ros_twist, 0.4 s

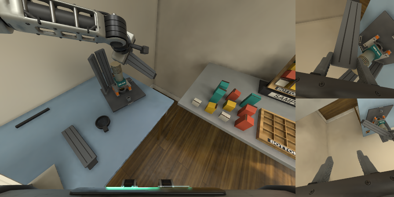R 537 -407 533, 53 46 -71, -64 76 1, 59. L 583 98 302, 72 4 -69, -63 44 -64, 57. Base. Head 0 50. Camera 117 0 536, 64 0 -77, 0 -100 0

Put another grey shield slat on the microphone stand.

right_twist: {linear: {x: 0.000, y: 0.000, z: 0.000}, angular: {x: 0.00, y: 0.00, z: 0.00}}
right_gripper: {position: 0.059}
left_twist: {linear: {x: 0.159, y: 0.070, z: 0.126}, angular: {x: 1.11, y: -0.04, z: -0.50}}
left_gripper: {position: 0.048}
cmd_vel: {linear: {x: 0.000, y: 0.000}, angular: {z: 0.000}}
head: {pan: 0.00, tilt: 0.00}
